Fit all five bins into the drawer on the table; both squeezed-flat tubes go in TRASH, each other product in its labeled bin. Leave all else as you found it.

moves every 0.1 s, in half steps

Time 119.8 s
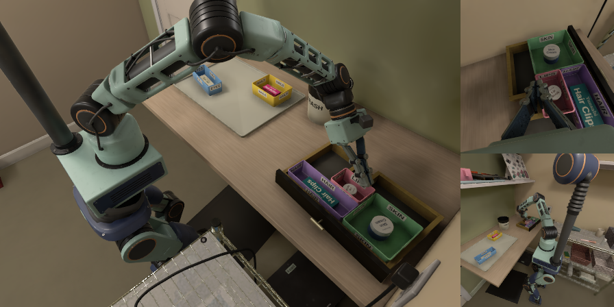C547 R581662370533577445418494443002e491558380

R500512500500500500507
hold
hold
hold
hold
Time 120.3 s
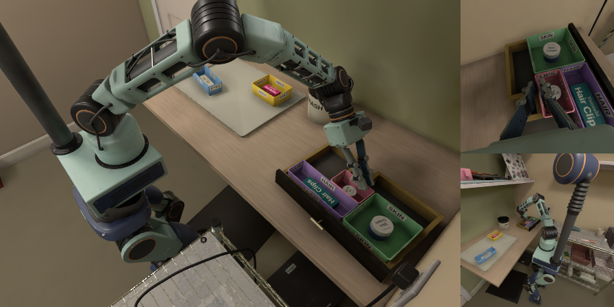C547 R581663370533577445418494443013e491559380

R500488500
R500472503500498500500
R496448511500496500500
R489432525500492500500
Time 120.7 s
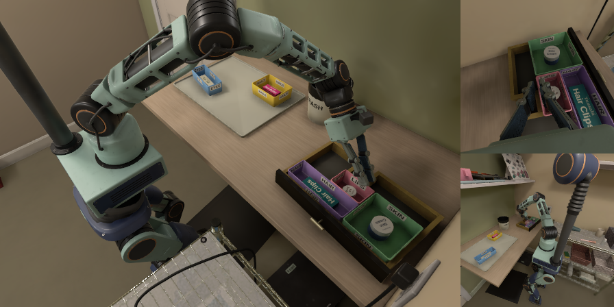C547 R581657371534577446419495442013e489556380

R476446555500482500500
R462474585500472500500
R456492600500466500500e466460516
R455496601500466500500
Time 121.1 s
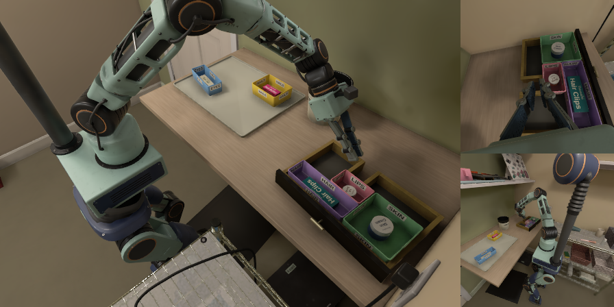C547 R574650387544577453431495427013e481545383

R454498600501466502500
R456500603501466502500
R458500602500466500500
R455500601500466500500
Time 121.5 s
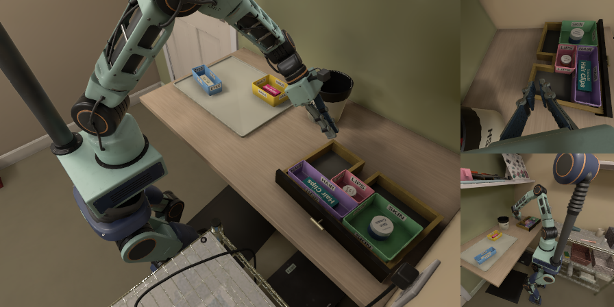C547 R564649410555576466453495412013e475539389

R454500600501466502500e482484516
R456498600501466502500e486488514
R456500600501466502500e487490519
R455500604500466500503e487492522
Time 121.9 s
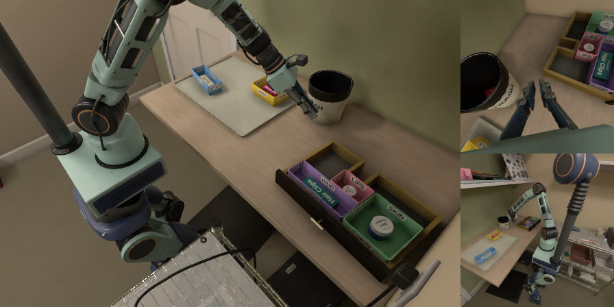C547 R554649432561577482477495403013e471535393

R455498601500466500500e491494521
R455498601501466502500
R455500601501464502500
R455500601500464500500
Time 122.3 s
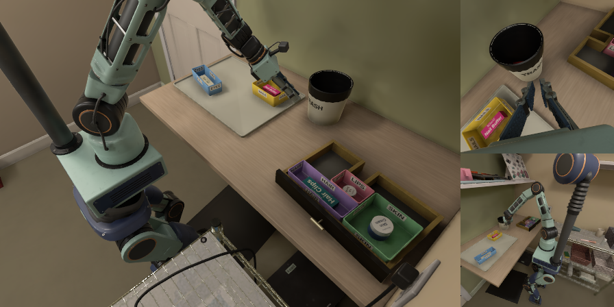C547 R543649454564577498503495400016e469534398

R455498601500466500500
R454498600501466502500e504506517
R455500601501466502500e509510516
R455500601501466502500e508512522
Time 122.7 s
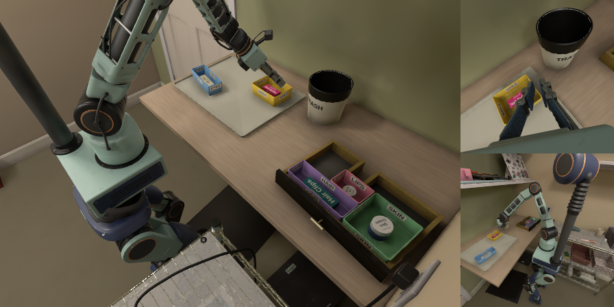C547 R533649476562577515529495404016e470536403

R453502603502464499500e511512525
R455508599502464499500e516516525
R460524586501466502500
R467536570501470502500
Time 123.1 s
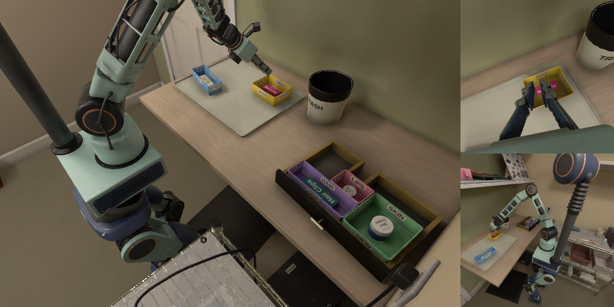C547 R523651497556577530552495415016e473540409

R479536547501478502500
R489526525502486499500
R496512508
hold
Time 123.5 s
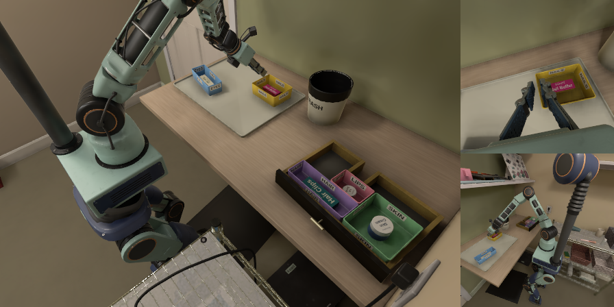C547 R520657504552577537562496422016e477544412

hold
R500500500
R500502500
R499508498
R499516498500500503500
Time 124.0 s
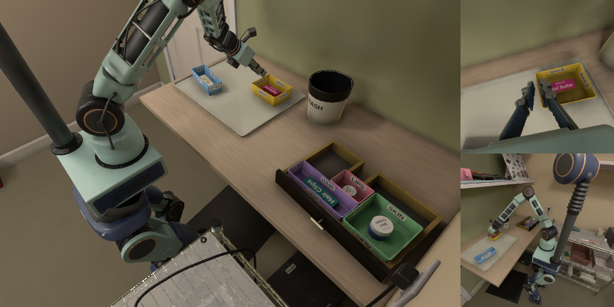C547 R520657504552577537562496422016e477544412

R500522500
R500526500
R500524500
R500518500
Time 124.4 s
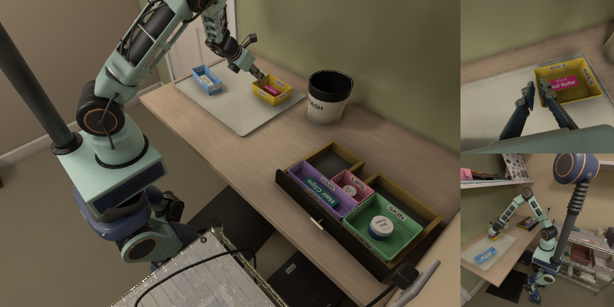C547 R520663504551577537562496422016e480548414

R500508500
hold
hold
R500500500500500500484
hold
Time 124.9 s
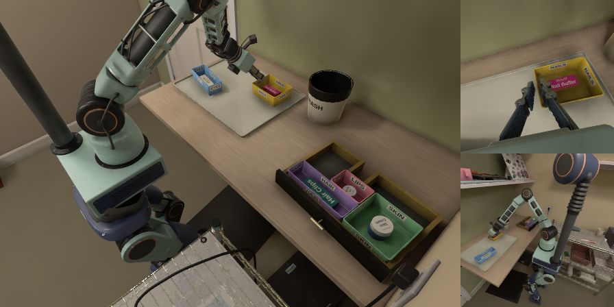C547 R520664504551577537562496422014e481548414

hold
hold
hold
hold
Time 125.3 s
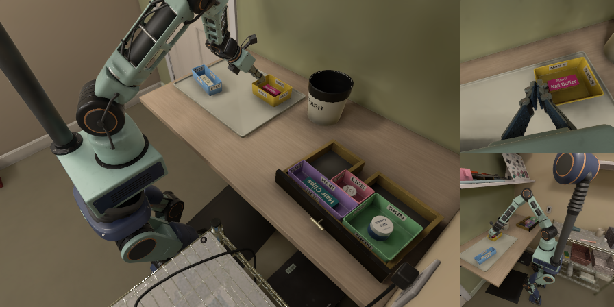C547 R520664504551577537562496422002e481548414

hold
hold
R500488500497500497500
R500472500
R500446500497500497500
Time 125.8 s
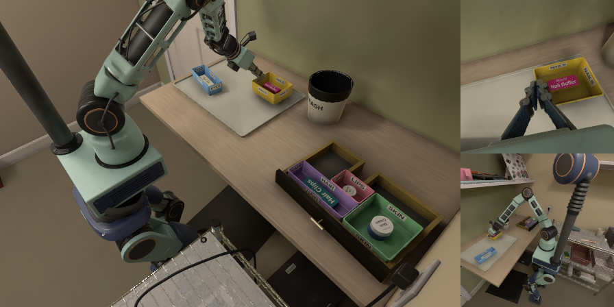C547 R520660504552577536562495422002e479547414

R500426497499502498500e462456480
R502414490498504501500e455452472
R509416474500510500500e453454469
R520442446499522498500
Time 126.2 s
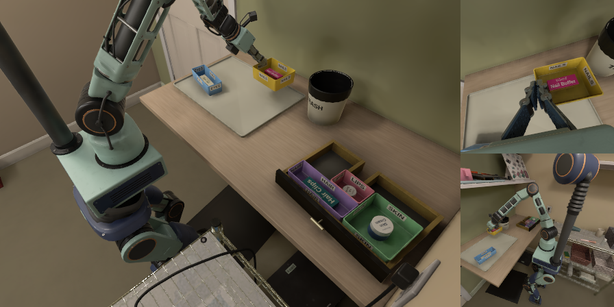C547 R521642500555577533557494418002e469536408

R526474420499532498500
R531492410500536500500
R532498405500538500500
R532498407499538498500
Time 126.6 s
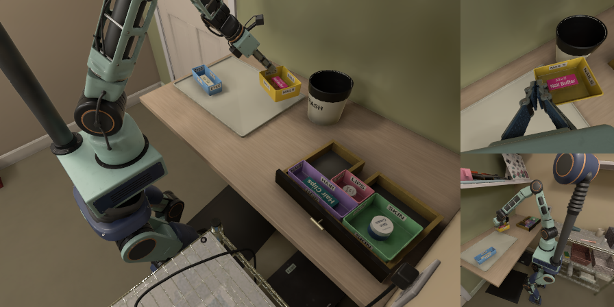C547 R528640480561577517533494406002e463531403

R533500409497538500500
R534498411497536500500e498498486
R539498409499538498500
R541498413500538500500
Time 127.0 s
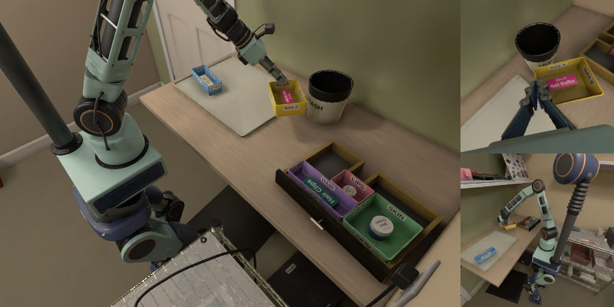C547 R536640460564577499505494400002e461530400

R542498417500538500500
R548500417497538500500
R550500420497536500500
R555498422499536498500
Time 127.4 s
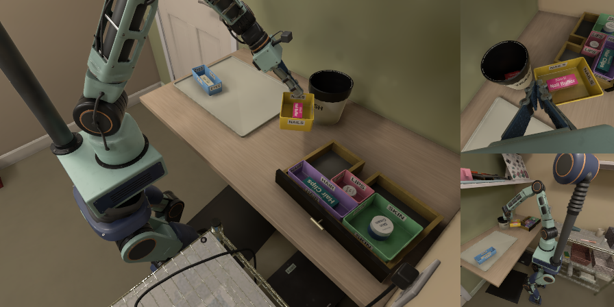C547 R547640442560577480477493403002e464531399

R557496422499536498500e532522488
R559498424500536500500
R561500427500536500500
R561498427499538498500
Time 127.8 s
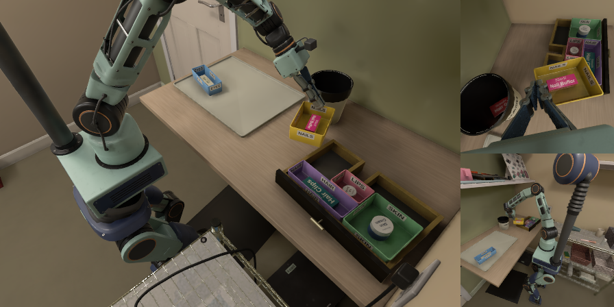C547 R560640426552577464451493413002e472537396

R563498428499538498500
R561502430499536498500
R557510431499534498500
R548524439499534498500
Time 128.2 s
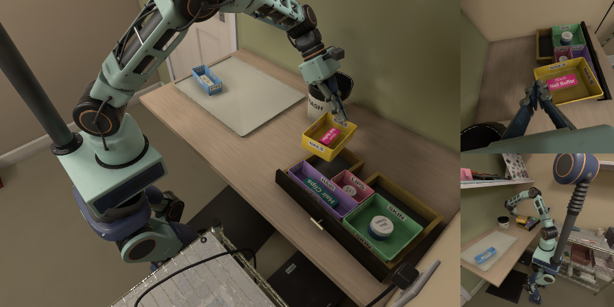C547 R572640412542577452431493428002e482546396

R537534448497532500500
R526534465497524500500
R514524480499514498500
R505510490
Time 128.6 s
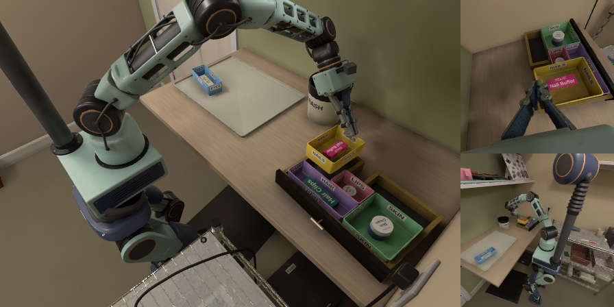C547 R578648404532577444418492443002e489555398

R500502497
R500498500500500500500e504502492
hold
hold
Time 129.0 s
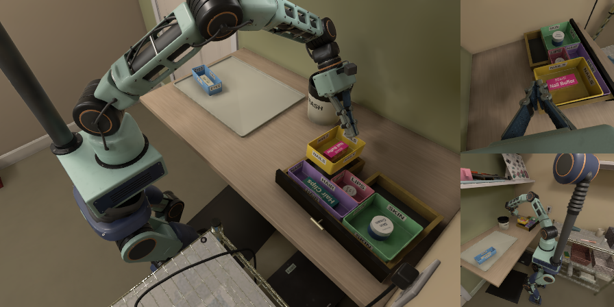C547 R578648403532577444418493443002e490556397

R501510502503502500500
R501520502
R500528500
R500532500
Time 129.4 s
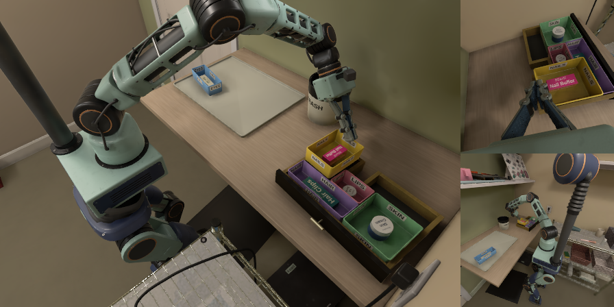C547 R578652403532577445418493443002e491558397

R501534502
R500534500
R500532500
R500530500
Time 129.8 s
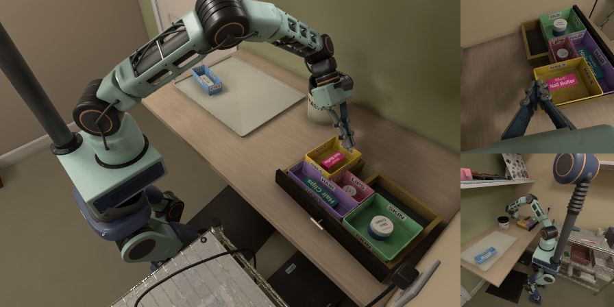C547 R578660404532577445418493443002e493561398

R500526500
R500520500502500499510
R500510500502500499507
hold
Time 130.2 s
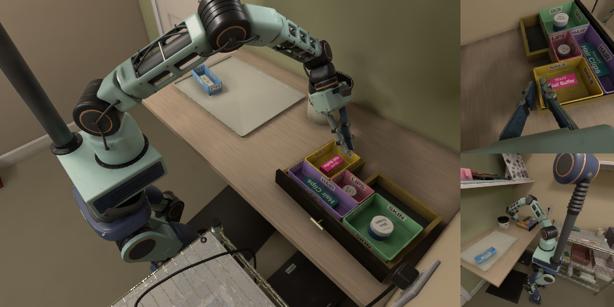C547 R578663404532577446418494443014e494563398

hold
hold
hold
R500488500
R498472501
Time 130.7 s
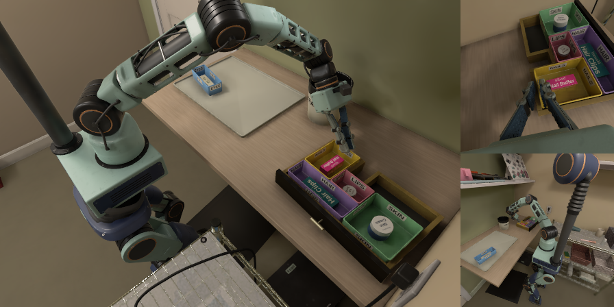C547 R579662404532577446418494443013e494563398

R491448508500498500500
R481434518500494500500
R460448542500486500500
R438472566498480501500
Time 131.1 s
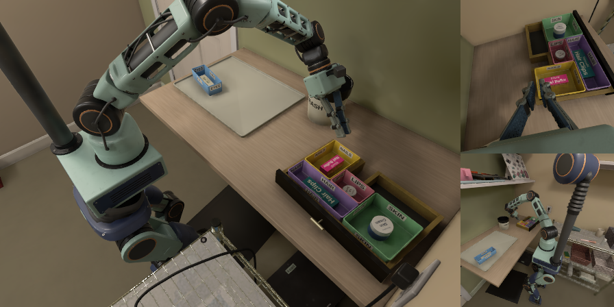C547 R572650410536578448423494437013e488553398

R427490578498476501500
R425498582500476500500e466464516
R427500578500476500500
R427500581500474500500
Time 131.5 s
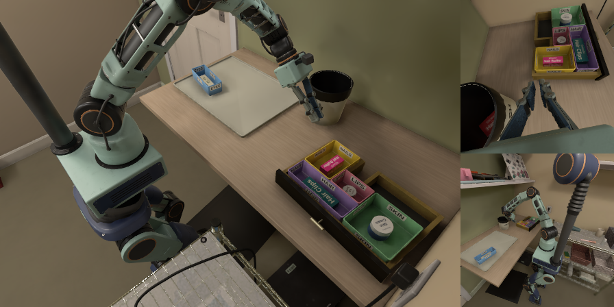C547 R556650428546577456436495423013e480544402

R425500582500476503500
R425500579500476503500
R427500578501476502500e476482521
R424498580500476500500e477486522
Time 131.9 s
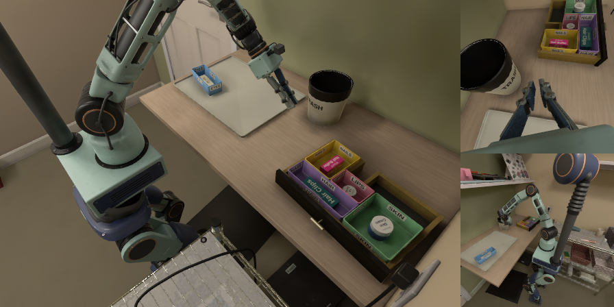C547 R539649445554577465452494413013e473539407

R425500579500476500500e477488525
R425500579500474500500e478490527
R425498579501474502500
R427500581500476503503
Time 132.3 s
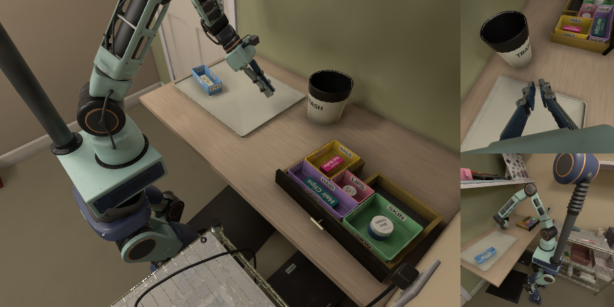C547 R522649462559577477470494405013e468537413

R428500579498476501500
R425500579500474500500
R424500578500476500500e488504532
R425500579501476502500e490508532
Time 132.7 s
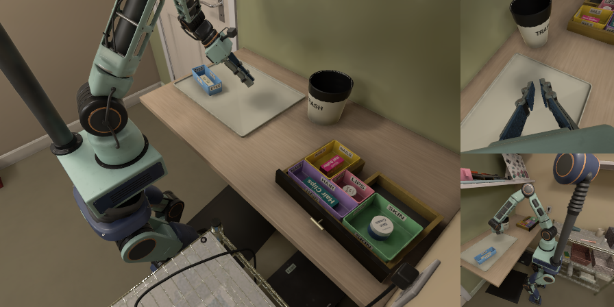C547 R505649480563577488488494401016e464537421

R425500582501474502500e487508534
R425498579500474500500e487508537
R424498580500474500500e487512540
R427500581501474502500e487514540
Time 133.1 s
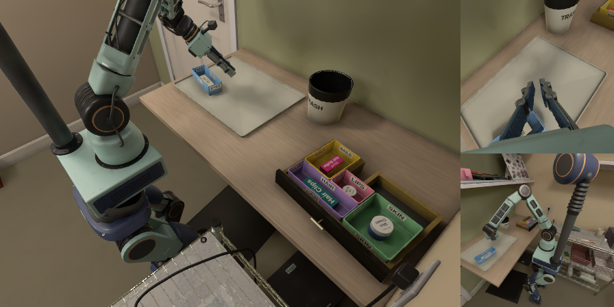C547 R489649497564577500507494400016e462539429

R425500579501474502500e485514541
R424498580500474500500e484516543
R424500580500474500500e482520544
R425500579502474499500e481520542
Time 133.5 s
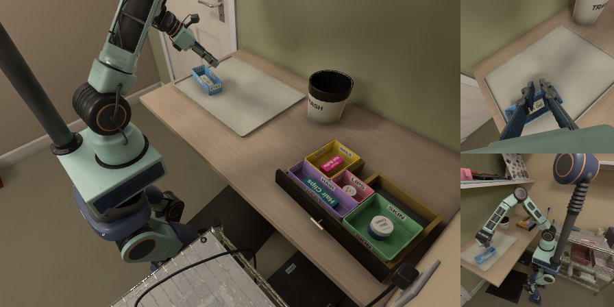C547 R472648515563577512526494404016e458543439

R427502578503474500500e482522544
R427508578501474502500e482526544
R435524569501476502500e485532544
R447538555500478500500
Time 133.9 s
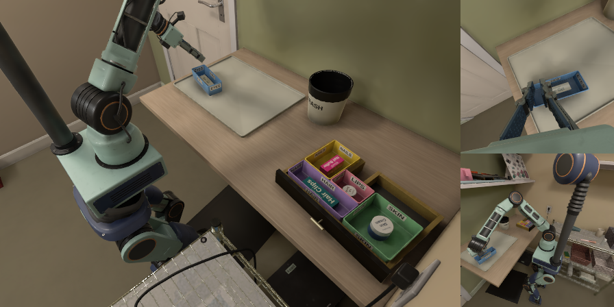C547 R459651529560577522542494409016e454549449

R467536536500482500500
R483526520503490500500
R492512506503496500500
hold
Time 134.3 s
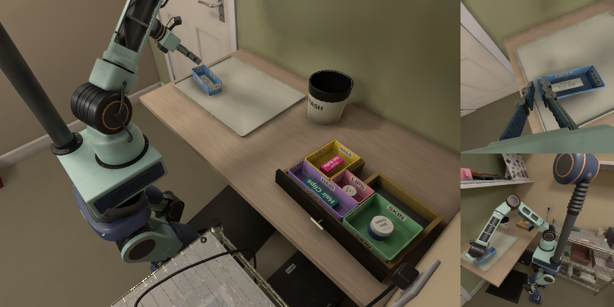C547 R453657534558577528549494413016e453553454

R500500500
hold
R500502500
R502508499500498500500
R502516499
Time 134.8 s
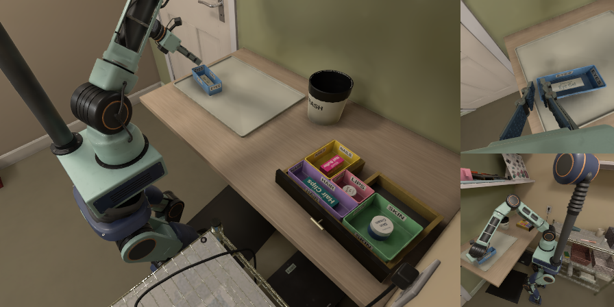C547 R454657534558577528550494413016e453553454

R502522499
R500524500
R500522500
R500518500
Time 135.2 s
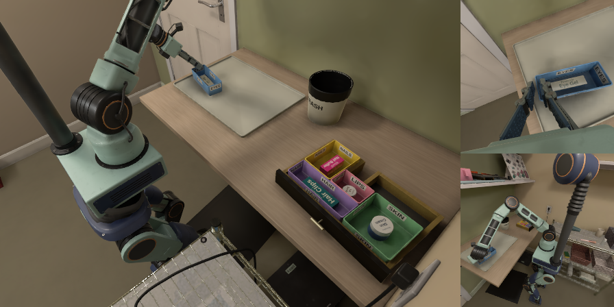C547 R454663534558577528550494414016e453556456

R498510501
hold
hold
R500498500500500500484
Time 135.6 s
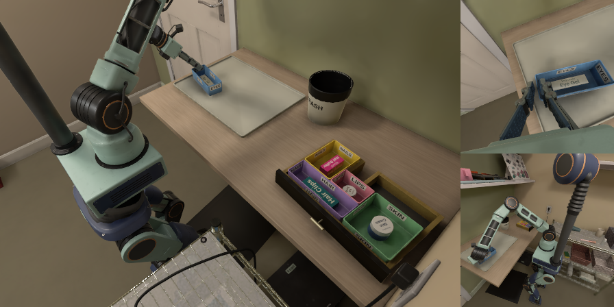C547 R454664534558577528550494414016e453557456

hold
R500500500
hold
hold
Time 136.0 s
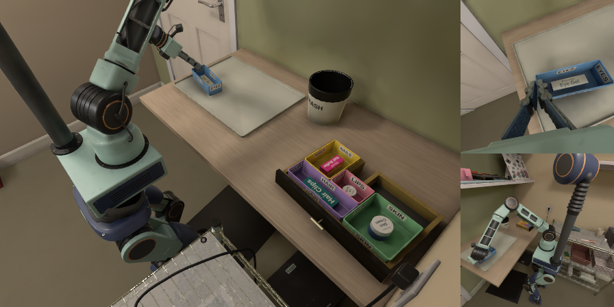C547 R454663534558577528550495414002e453556456

hold
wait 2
R500488500497500500500
R500474500496500498500
R500450500496500498500
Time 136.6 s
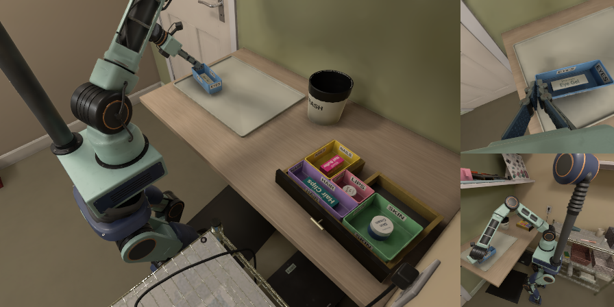C547 R454661534558577527550493414002e453555455

R502430499
R506416492e500458460
R514418483
R535442457
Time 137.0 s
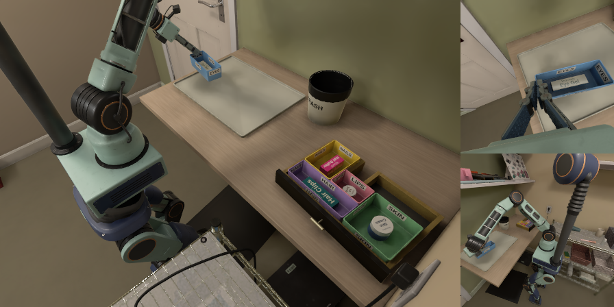C547 R455644532558577527550492414002e453546447

R555470432
R568488419500498500500
R569496418e515458422
R568498419e509464424
